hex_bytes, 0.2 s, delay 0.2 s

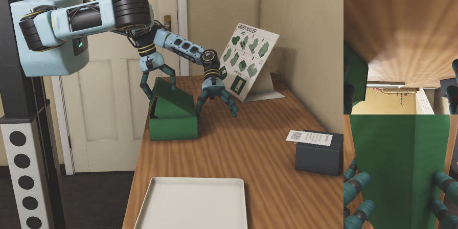R -52 391 1320, 28 96 0, -96 28 0, 69, tips 19 -41 131, 19 44 131, -19 44 131, -19 -41 131. L 133 482 1324, 1 67 -75, 100 -1 1, 112, tips 18 66 131, 19 -65 131, -19 -65 131, -19 66 131. Base. Camera 534, -2 34 94, 100 5 0

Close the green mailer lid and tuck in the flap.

7FD82C8738008008006A68008008008007ED7FA8008008008008008008008008008008008000008008008008007F2801800800800800800800800800800
